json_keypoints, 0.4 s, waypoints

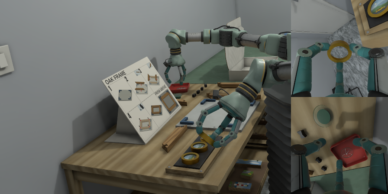R 468 -658 63, 3 -3 -100, 19 -98 4, 72, tips 0 -44 146, 38 22 146, -38 22 147. L 563 307 139, 75 14 -65, -31 -79 -53, 52, tips 0 34 146, 30 -16 146, -29 -16 146. Base. Camera 801 1250 571, -7 -96 -29, -98 11 -14
{"right": {"points": [465.2, -654.5, 183.2, 459.6, -613.0, 61.6, 477.1, -703.4, 64.9], "thumb": [0.0, -44.1, 146.4], "index": [38.4, 21.8, 146.3], "middle": [-38.1, 22.0, 146.6]}, "left": {"points": [473.2, 290.4, 216.6, 552.3, 278.7, 120.2, 574.4, 335.5, 158.1], "thumb": [0.0, 34.1, 145.9], "index": [30.2, -16.5, 146.2], "middle": [-29.0, -16.1, 146.2]}, "base": [0.0, 0.0, 0.000]}

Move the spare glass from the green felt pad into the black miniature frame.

{"right": {"points": [493.7, -590.5, 171.2, 485.4, -544.3, 51.3, 503.2, -636.2, 51.2], "thumb": [0.0, -44.5, 146.4], "index": [39.0, 22.0, 146.4], "middle": [-38.6, 21.8, 146.6]}, "left": {"points": [473.2, 290.6, 216.6, 554.6, 284.5, 124.1, 572.2, 329.8, 154.2], "thumb": [1.0, 13.1, 137.9], "index": [3.2, 0.5, 132.2], "middle": [-4.0, -2.1, 135.2]}, "base": [0.0, 0.1, 0.000]}
